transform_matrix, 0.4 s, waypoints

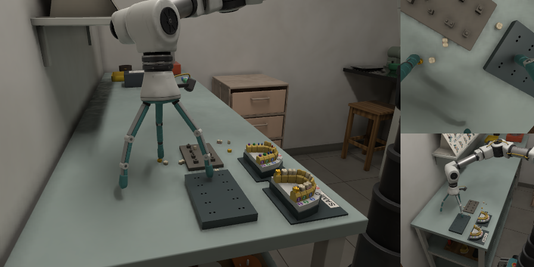R 596 -23 27, -1 12 -99, -7 99 12, 175, tips 0 -97 199, 84 48 200, -84 49 199. Base. Camera 606 518 311, -15 -92 -36, -99 16 -1
matrix: -0.998 -0.070 -0.006 0.596 -0.070 0.991 0.116 -0.023 -0.002 0.116 -0.993 0.027; gripper: 0.175; thumb: 0.000 -0.097 0.199; index: 0.084 0.048 0.200; middle: -0.084 0.049 0.199
base: 0.000 0.000 0.000

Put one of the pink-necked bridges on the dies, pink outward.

matrix: -0.997 -0.071 -0.004 0.613 -0.071 0.990 0.120 -0.003 -0.005 0.120 -0.993 0.026; thumb: 0.000 -0.095 0.199; index: 0.083 0.048 0.200; middle: -0.083 0.048 0.199
